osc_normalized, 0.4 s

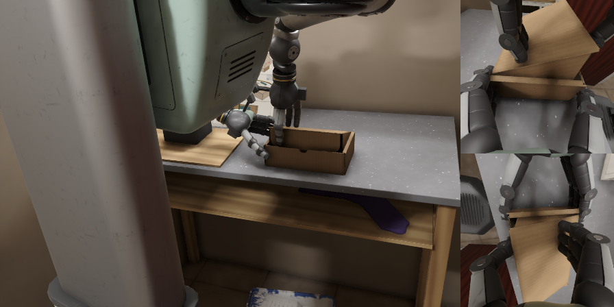R 568 98 95, 11 10 -99, 97 22 13, 69, tips 0 -44 145, 23 43 146, 0 43 147, -23 44 146. L 580 143 42, 17 -86 -48, -98 -19 -1, 126, tips 0 75 145, 23 -74 145, 0 -76 145, -23 -74 146. Base. Camera -403 -446 594, 71 54 -45, 56 -82 -9

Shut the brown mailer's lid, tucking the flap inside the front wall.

[-0.038, -0.007, -0.010, 0.013, 0.037, 0.001, 0.10, 0.000, 0.000, 0.000, 0.000, 0.000, 0.000, 0.000, 0.007, -0.003, 0.000, -0.005, 0.006, 0.000, 0.000, 0.000, 0.000, 0.000, 0.000, -0.87, 0.000, 0.000, 0.000, 0.000, 0.000, 0.000, 0.000, 0.000, 0.000, 0.000, 0.000, 0.000, 0.000, 0.000, 0.000]
